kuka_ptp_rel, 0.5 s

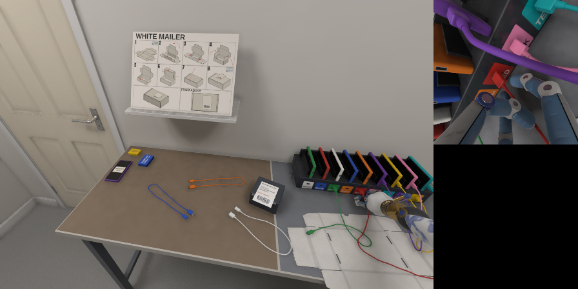R joints 75 76 60 79 135 -10 -26, 674 -374 35, 82 0 -57, -57 0 -82, 25, tips 0 28 102, 15 7 147, -15 8 146. Torso joints 531. Base. Camera 26 165 721, 79 13 -60, 17 -99 0

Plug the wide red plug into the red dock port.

PTP_REL {A1 0.55, A2 -0.82, A3 0.37, A4 0.63, A5 0.08, A6 -0.40, A7 0.32}
GRIP(23.3)
SET_thumb({thumb_x 0.0, thumb_y 0.1, thumb_z 0.2})
